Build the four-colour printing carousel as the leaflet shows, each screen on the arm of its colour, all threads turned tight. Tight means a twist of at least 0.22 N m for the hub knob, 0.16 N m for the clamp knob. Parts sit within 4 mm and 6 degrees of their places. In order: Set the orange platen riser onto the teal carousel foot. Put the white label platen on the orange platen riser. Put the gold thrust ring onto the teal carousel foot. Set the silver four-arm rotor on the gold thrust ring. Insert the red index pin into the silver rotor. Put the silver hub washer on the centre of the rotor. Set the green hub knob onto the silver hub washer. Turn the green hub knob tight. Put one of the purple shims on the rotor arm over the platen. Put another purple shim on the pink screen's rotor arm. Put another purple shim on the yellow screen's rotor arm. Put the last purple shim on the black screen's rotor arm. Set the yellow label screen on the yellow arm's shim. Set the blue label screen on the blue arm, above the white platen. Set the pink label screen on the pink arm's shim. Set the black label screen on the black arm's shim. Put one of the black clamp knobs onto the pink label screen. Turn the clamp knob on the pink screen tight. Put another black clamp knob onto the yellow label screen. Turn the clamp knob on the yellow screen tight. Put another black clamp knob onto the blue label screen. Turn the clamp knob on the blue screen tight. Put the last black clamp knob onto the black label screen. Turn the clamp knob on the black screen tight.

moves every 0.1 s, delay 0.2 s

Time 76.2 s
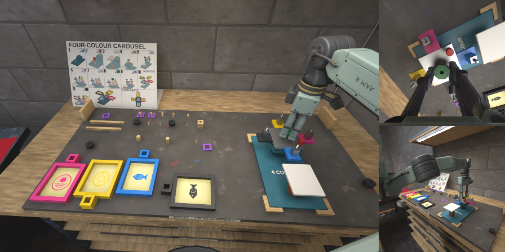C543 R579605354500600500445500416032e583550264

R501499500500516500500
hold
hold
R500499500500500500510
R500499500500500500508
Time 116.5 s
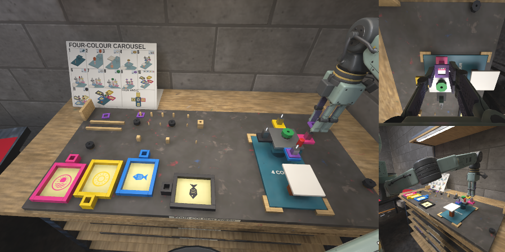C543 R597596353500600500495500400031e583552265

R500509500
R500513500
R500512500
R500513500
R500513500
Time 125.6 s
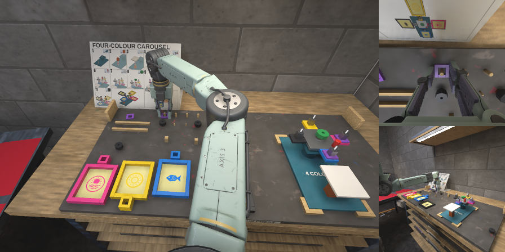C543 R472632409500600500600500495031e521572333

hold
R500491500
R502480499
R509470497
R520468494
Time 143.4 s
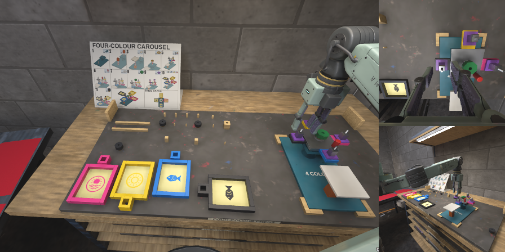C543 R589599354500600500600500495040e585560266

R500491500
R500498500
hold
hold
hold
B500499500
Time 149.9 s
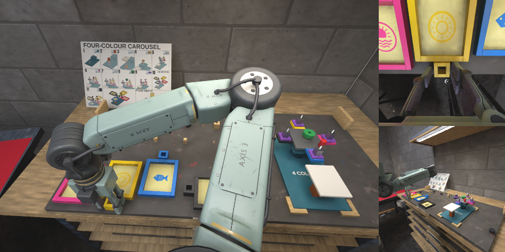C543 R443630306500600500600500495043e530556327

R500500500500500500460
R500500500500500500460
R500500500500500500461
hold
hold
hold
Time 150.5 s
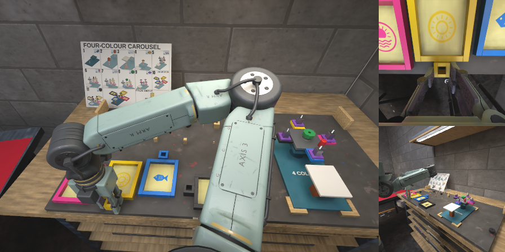C543 R443630306500600500600500495032e530556327

hold
hold
hold
R503486502
R509473505
R524467510e531493484
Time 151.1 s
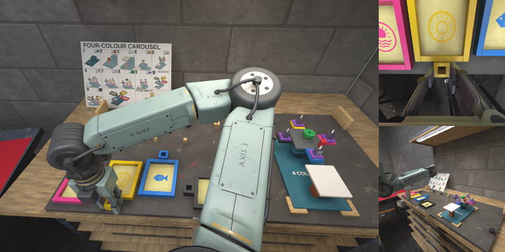C543 R443630306500600500600500495031e530556327

R537472515
R547479519
R549485520
R551488521
R551488521
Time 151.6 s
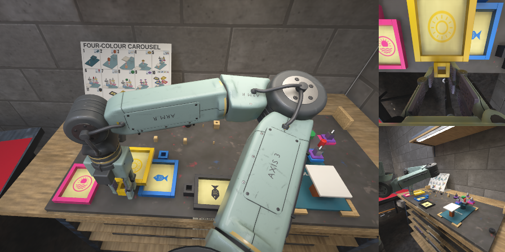C543 R457617312499600500600501495031e548554317

R551488521500500499500e538513465
R550488521
R551488522
R552487522
R551487521e521493461
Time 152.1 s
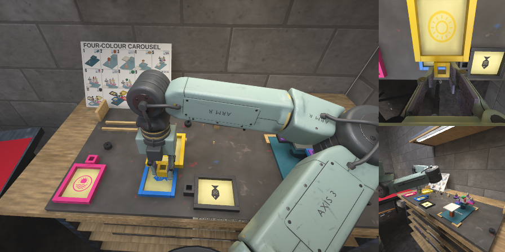C543 R483611323499600500600501495031e570560299

R552487522e517489462
R550488521e513492468
R550488521e509488470
R551488521e507488473
R551487521
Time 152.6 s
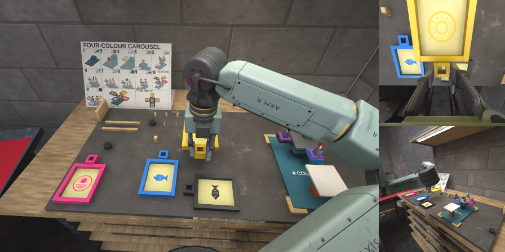C543 R509604333499600500600501495031e581560280

R551488522
R550488521e501492488
R550488521e498485489
R551487521e498488493
R551487522
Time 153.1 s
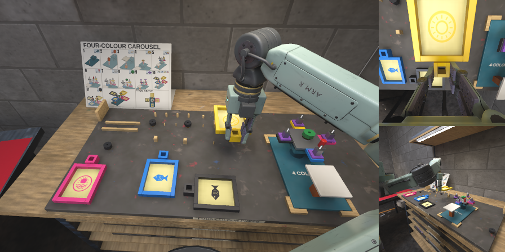C543 R536598344499600499600501495031e583557270

R551487522
R550488522
R551489522
R551492522
R552495522
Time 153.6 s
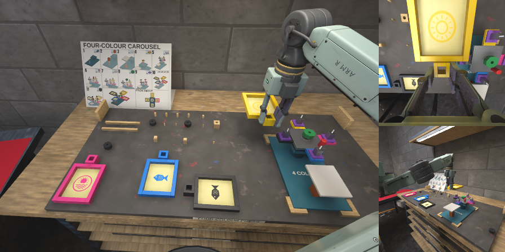C543 R562592355499600499600501495031e582554270

R552499523
R549503522
R541511518
R528516513
R514512508
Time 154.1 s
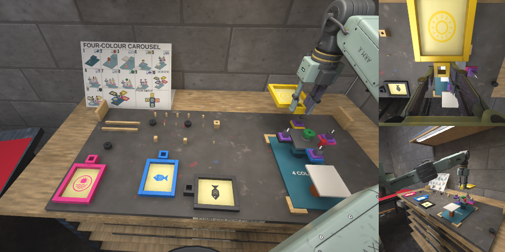C543 R589590366499600499600501495031e579554280

hold
hold
hold
R500504500
R499508500500501500500
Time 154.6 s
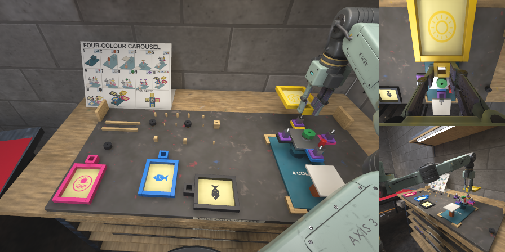C543 R596594369500600500600500495031e578557284

R499511500
R500511500
R500512500
R500512500
R500512500
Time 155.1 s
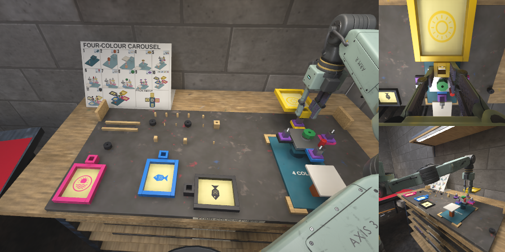C543 R596598369500600500600500494031e579558283

R500513500
R500512500
R500510500
R500506500
hold
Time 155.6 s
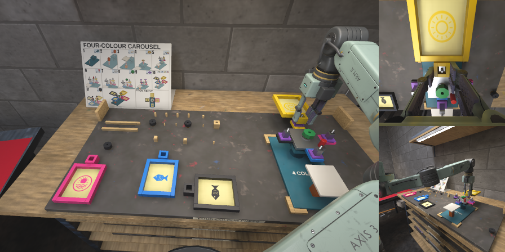C543 R596605369500600500600500494031e580562282

hold
R500501500500500500510
R500501500500500500509
hold
hold
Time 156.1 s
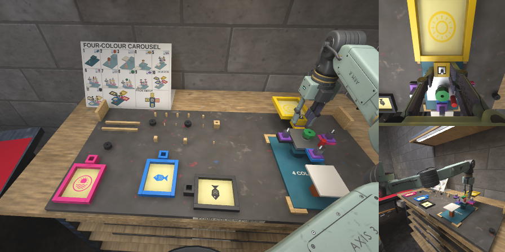C543 R596606369500600500600500494034e580562282

R500498500
R500491500
R500484500
R499479500
R496478500500499500500
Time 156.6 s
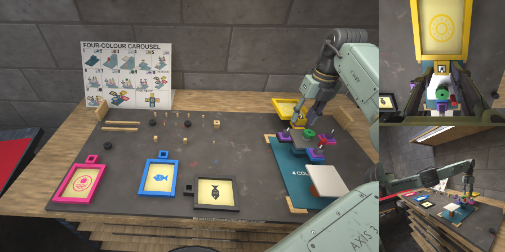C543 R596604369500600500600500494040e580562282

R482477498500493500500
R467479495500487500500
R454484493500483500500
R449492491500482500500
R446499491500480501500
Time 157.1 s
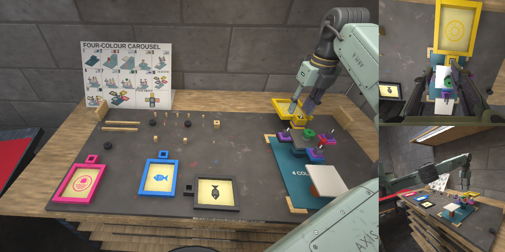C543 R587593368500600500600500506040e579556282

R447502491499480501500
R448507492499481501500
R447511492499480501500
R447513492500480501500e499501503
R448513492500481501500e496493504
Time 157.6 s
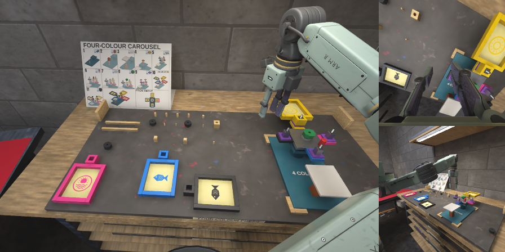C543 R560594364501600500592499539040e580555278

R448513491500481500500
R447514491500480501500
R448513492500480501500
R449513492499481501503
R447513492499481500500
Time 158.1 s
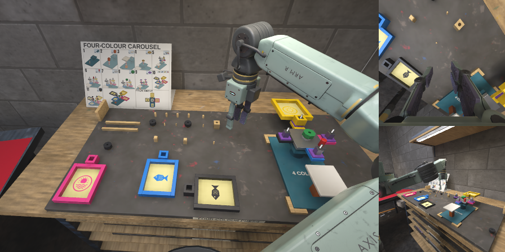C543 R533600359501600500573499569040e579555281

R448513492500481501500
R449513492500481501500
R448513492500480501500
R448513492500480500500
R447514492500480500500
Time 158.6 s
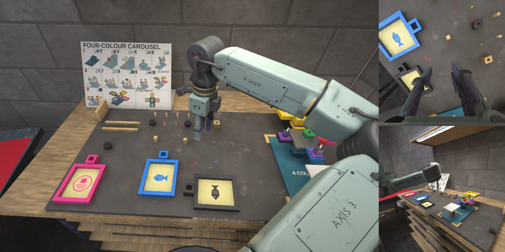C543 R507607355500600500545500589043e573557293

R449517492500481501500
R452520492500482501500
R463524494500485501500
R475524496500489500500
R487517498500494500500
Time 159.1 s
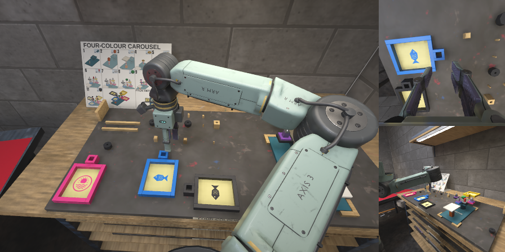C543 R481616351501600500513500599043e562560308

hold
hold
R501500500500500501500
hold
hold
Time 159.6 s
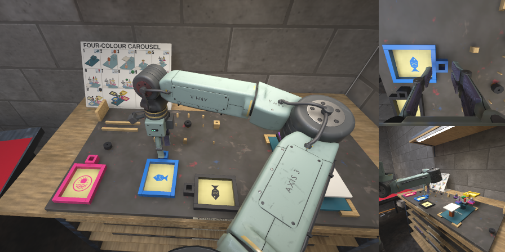C543 R476621350501600500505500600043e558563312

R500508501
R500516501
R500517500
R500512500
R500506500
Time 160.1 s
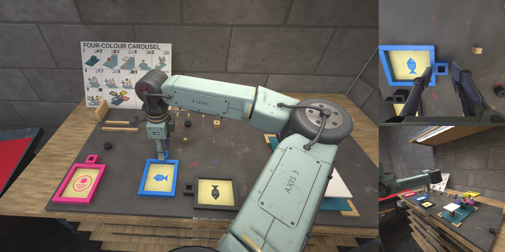C543 R476626350500600500505500600043e558565312

hold
hold
R500500500500500500460
R500500500500500500460
R500500500500500500460
R500500500500500500460
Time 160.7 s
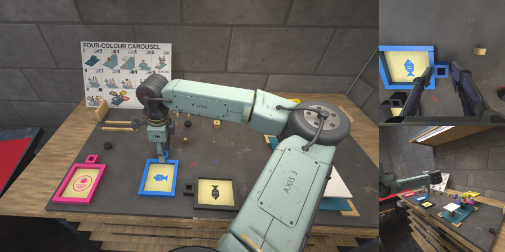C543 R476628350500600500505500600042e558566313

hold
hold
hold
hold
hold
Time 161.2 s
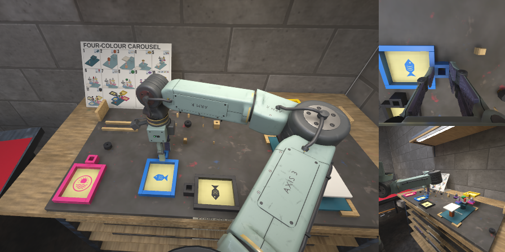C543 R476628350500600500505500600031e558566313

hold
R506487499
R513474498
R526466497
R538467495
R547473495
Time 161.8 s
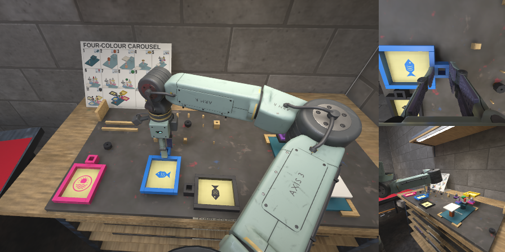C543 R480621350500600500505500600031e560564311

R553479494
R555483493e528503462
R554485494
R553485494
R554484494e517486458
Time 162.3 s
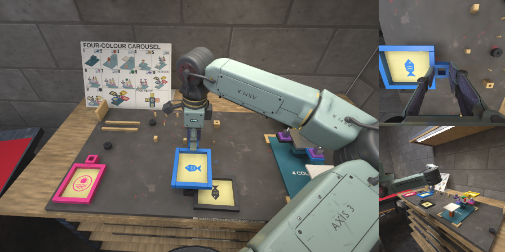C543 R505609347499600500505500600031e574561293

R553483493e513482458
R554483494
R553484494
R554484494e507492467
R555483493e503484466
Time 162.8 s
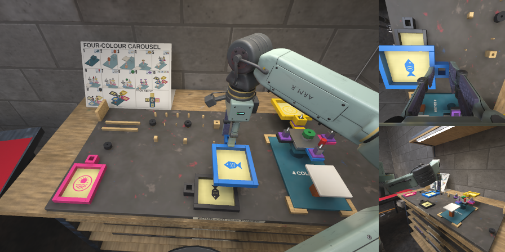C543 R533601344500600500505500600031e583558272

R553483493e502488471
R554484494e502495477
R554485495
R554484494
R553485494
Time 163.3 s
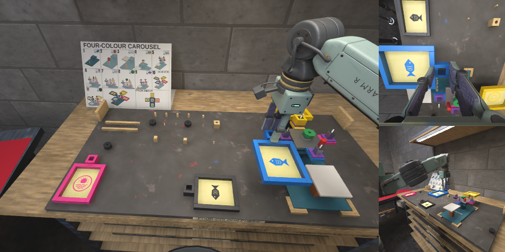C543 R561592340499600500505500600031e585554257

R555491493e497488487
R553499494e497489488
R545507495
R531514497
R517512498
